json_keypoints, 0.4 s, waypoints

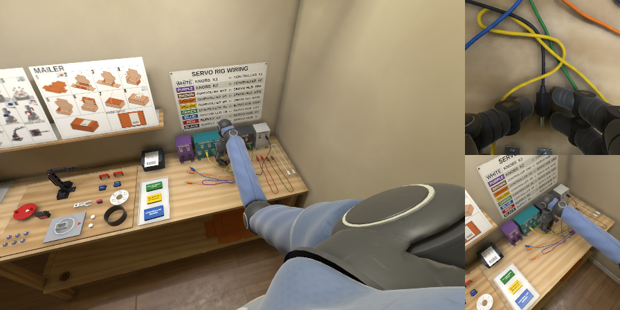R 866 -494 25, 1 0 -100, 28 96 0, 18, tips 0 -21 177, 15 20 178, -15 20 178. Base. Head -34 45. Camera 126 -52 944, 59 -39 -71, -55 -83 0
{"arm": {"points": [865.0, -494.6, 144.6, 860.4, -512.9, 24.6, 871.2, -476.0, 24.7], "thumb": [0.0, -21.2, 176.5], "index": [15.2, 19.9, 178.1], "middle": [-15.2, 19.6, 178.1]}, "base": [0.0, 0.0, 0.000], "head": [-0.586, 0.784]}

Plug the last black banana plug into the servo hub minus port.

{"arm": {"points": [863.5, -494.4, 143.7, 860.3, -512.8, 23.6, 867.9, -475.1, 23.8], "thumb": [0.0, -21.6, 176.9], "index": [15.2, 19.8, 178.2], "middle": [-15.2, 19.7, 178.2]}, "base": [-0.2, 0.0, -0.001], "head": [-0.584, 0.784]}
